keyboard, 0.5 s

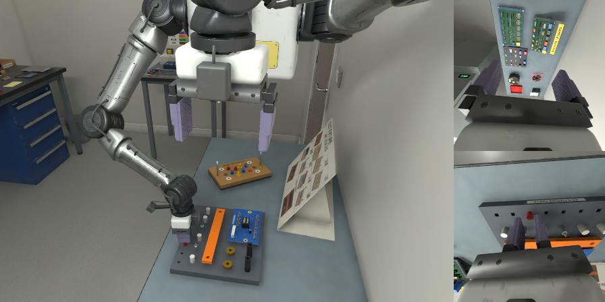R -131 715 716, 0 100 0, 3 0 100, 21. L -4 173 351, 0 100 0, 97 0 -24, 94. Base. Camera 779, 0 50 87, 100 0 0

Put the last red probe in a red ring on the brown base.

R> a1 f22 w1
